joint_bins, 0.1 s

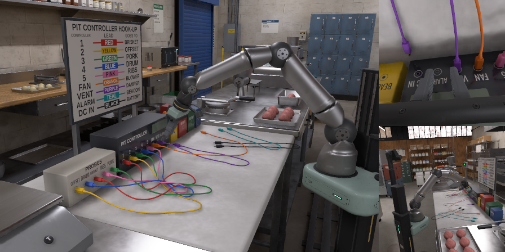R joints 38 36 15 81 -27 43 38, 624 -347 85, 29 -33 -90, 75 66 0, 27. Torso joints 430. Camera 1083 930 478, -38 -89 -26, -92 39 1

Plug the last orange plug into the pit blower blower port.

134 124 126 135 130 126 127 62 128
